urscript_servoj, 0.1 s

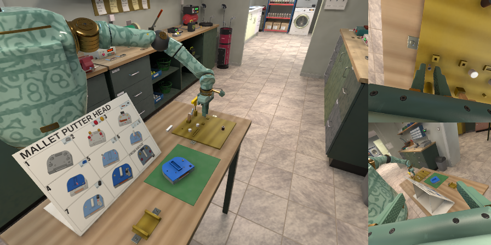R joints 3 59 27 120 -77 92 -64, 347 -283 432, 23 94 -26, 95 -28 -14, 110. L joints 59 80 -106 52 -74 57 -35, 263 706 29, 0 0 -100, 32 -95 0, 18. Torso joints 447. Base. Camera 939 -11 622, -64 53 -56, 65 76 -1
servoj([0.0604, 1.0233, 0.4791, 2.0908, -1.3414, 1.6120, -1.1195]) # right
rq_move(0) # right
servoj([1.0249, 1.3900, -1.8541, 0.9031, -1.2860, 0.9904, -0.6158]) # left
rq_move(213) # left
set_torso([0.447])
set_base([0.000, 0.000, 0.0000])

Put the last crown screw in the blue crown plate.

servoj([1.0119, 1.3783, -1.8532, 0.8874, -1.2690, 0.9823, -0.6239]) # left
